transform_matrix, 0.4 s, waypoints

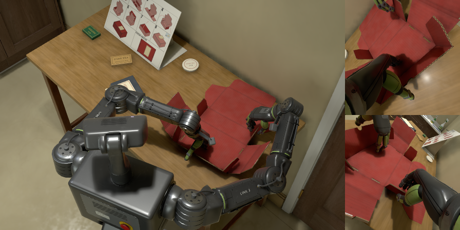R 565 -291 61, -6 2 -100, 19 98 0, 20, tips 15 28 124, 21 63 125, 4 65 125, -12 66 121, -28 68 110. L 384 -107 37, -33 12 -94, -88 32 35, 96, tips 15 12 123, 21 -106 124, 4 -104 125, -12 -107 121, -28 -105 102. Base. Camera -481 -414 1497, 54 26 -80, 41 -91 -1
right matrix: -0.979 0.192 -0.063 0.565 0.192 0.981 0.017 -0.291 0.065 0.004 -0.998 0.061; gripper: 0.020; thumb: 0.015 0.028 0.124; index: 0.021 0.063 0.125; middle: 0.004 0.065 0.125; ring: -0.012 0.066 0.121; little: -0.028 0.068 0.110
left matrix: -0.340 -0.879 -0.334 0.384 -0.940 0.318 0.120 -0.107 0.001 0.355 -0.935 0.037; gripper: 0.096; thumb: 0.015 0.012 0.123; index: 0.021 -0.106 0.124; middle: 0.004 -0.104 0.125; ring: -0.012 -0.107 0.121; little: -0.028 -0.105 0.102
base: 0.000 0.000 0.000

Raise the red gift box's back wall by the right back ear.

right matrix: -0.979 0.193 -0.063 0.565 0.192 0.981 0.016 -0.291 0.065 0.004 -0.998 0.049; gripper: 0.022; thumb: 0.015 0.027 0.124; index: 0.021 0.065 0.125
left matrix: -0.342 -0.876 -0.340 0.382 -0.940 0.319 0.124 -0.106 0.000 0.362 -0.932 0.018; thumb: 0.016 0.011 0.123; index: 0.021 -0.105 0.124; middle: 0.004 -0.109 0.125; ring: -0.013 -0.106 0.121
